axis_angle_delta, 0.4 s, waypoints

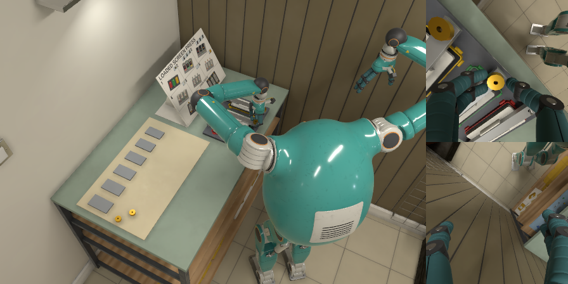R 267 -350 1153, 0 0 -100, 0 100 0, 126, tips 0 -75 146, 12 74 147, -12 74 147. L 432 79 860, 0 0 -100, -100 -4 0, 26, tips 0 22 145, 12 -22 147, -12 -21 146. Base. Camera -711 571 2262, 60 -15 -79, -23 -97 0

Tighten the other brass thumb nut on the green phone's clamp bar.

right position: 0.0 0.0 0.0
left position: 0.1 -0.2 0.0; rotation: -0.01 0.00 1.00 53.4; gripper: 2.8; thumb: 0.0 0.1 0.0; index: 0.0 0.0 0.0; middle: 0.0 -0.1 0.0
base: 0.0 0.0 0.0
